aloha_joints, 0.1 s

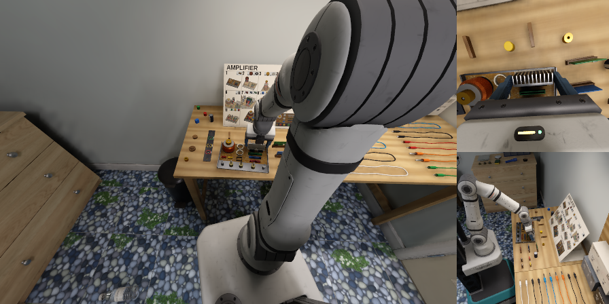R joints 16 2 134 -2 31 6, 429 -110 36, 21 -8 -98, -35 -94 0, 85. Torso joints 305. Base. Head -14 50. Camera -2 132 552, 62 -15 -77, -24 -97 0
[0.280, 0.034, 2.337, -0.035, 0.547, 0.103, 0.77, 0.305, 0.000, 0.000, 0.000, -0.243, 0.874]

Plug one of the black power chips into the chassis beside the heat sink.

[0.280, 0.019, 2.328, -0.033, 0.571, 0.102, 0.77, 0.305, 0.000, 0.000, 0.000, -0.242, 0.874]
